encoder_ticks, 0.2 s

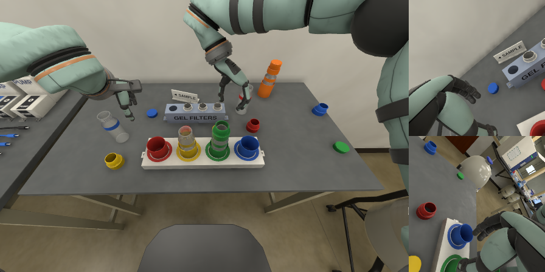R joints 131 29 -111 69 -104 147 -67, 487 -75 178, -11 7 -99, -53 -85 0, 44, tips 13 11 104, 18 68 105, 4 68 105. L joints 136 80 -110 133 -128 86 -109, 460 206 174, 0 -1 -100, -97 -25 0, 51, tips 13 -8 105, 18 -71 106, 4 -71 105. Torso joints 192. Base. Head 0 43. Camera 173 2 441, 59 0 -81, 0 -100 0
3534,2382,782,2830,862,3720,1282,44,13,11,104,18,68,105,4,68,105,3598,2960,796,3560,592,3023,806,51,13,-8,105,18,-71,106,4,-71,105,192,0,0,2048,2048,2538

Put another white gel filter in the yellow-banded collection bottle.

3562,2361,778,2872,803,3623,1231,44,13,11,104,18,68,105,4,67,105,3597,3013,770,3542,575,3044,773,50,13,-8,104,18,-71,106,4,-71,105,192,0,0,2048,2048,2538
